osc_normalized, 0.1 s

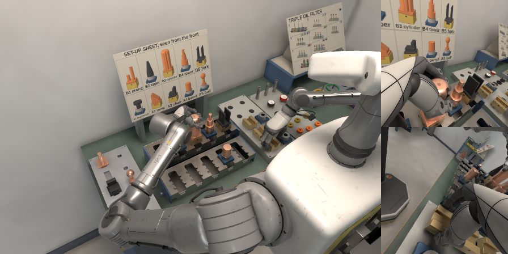R 439 -309 48, 0 0 -100, 1 100 0, 50, tips 13 18 134, 25 83 136, 7 84 136, -11 43 71. L 604 -23 179, -20 -70 -69, -95 30 -4, 22, tips 15 -30 133, 25 -63 134, 7 -73 135, -11 -47 61. Base. Camera -81 415 975, 61 -35 -71, -50 -86 0

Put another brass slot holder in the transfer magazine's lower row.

[0.000, 0.000, 0.000, 0.000, 0.000, 0.000, 0.39, 0.004, 0.059, -0.019, -0.003, -0.034, -0.006, -0.003, -0.031, -0.010, 0.000, 0.000, 0.000, 0.002, 0.006, 0.034, 0.000, 0.000, 0.000, 0.04, -0.005, 0.027, 0.003, 0.000, -0.041, 0.003, 0.000, -0.027, 0.000, 0.000, 0.008, 0.018, 0.000, 0.000, 0.000]
